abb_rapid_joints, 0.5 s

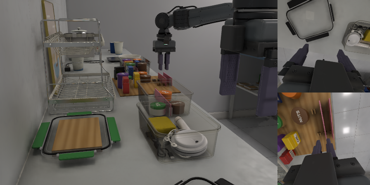R joints -14 -6 17 100 22 -85 51, 315 -349 96, 0 1 -100, -100 1 0, 19. L joints 3 3 20 98 8 -102 -29, 419 409 197, 0 0 -100, 0 -100 0, 94. Torso joints 757. Base. Camera 674 758 324, -20 -93 -29, -98 21 0
T_ROB_R: MoveAbsJ [-13.7,-6.4,16.7,100.4,21.8,-85.4,50.8], vmax, fine, tool0;
T_ROB_R: g_MoveTo 19.0;
T_ROB_L: MoveAbsJ [2.8,2.8,20.4,97.9,8.5,-101.6,-28.8], vmax, fine, tool0;
T_ROB_L: g_MoveTo 94.0;
Set_torso [757.4];
Set_base [0.0,0.0,0.0];

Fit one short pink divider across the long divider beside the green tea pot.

T_ROB_R: MoveAbsJ [-12.9,-7.3,22.4,99.8,19.7,-85.1,47.3], vmax, fine, tool0;
T_ROB_L: MoveAbsJ [2.8,2.9,20.3,97.9,8.5,-101.6,-28.8], vmax, fine, tool0;
